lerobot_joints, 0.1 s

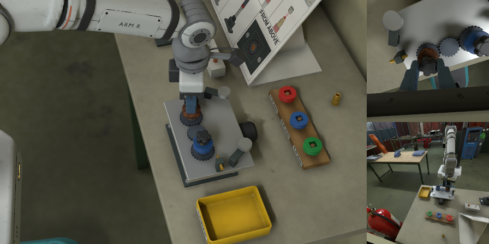R joints -11 21 95 0 64 -160, 576 103 122, 0 0 -100, -15 -99 0, 29. Torso joints 427. Camera 457 -642 1072, 8 59 -81, 99 -14 0
{"j1.pos": -11.2, "j2.pos": 21.0, "j3.pos": 95.5, "j4.pos": 0.0, "j5.pos": 63.6, "j6.pos": -160.2, "grip.pos": 26, "t1.pos": 427.2}

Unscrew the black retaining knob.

{"j1.pos": -11.2, "j2.pos": 21.0, "j3.pos": 95.4, "j4.pos": 0.0, "j5.pos": 63.8, "j6.pos": -168.2, "grip.pos": 40, "t1.pos": 427.3}
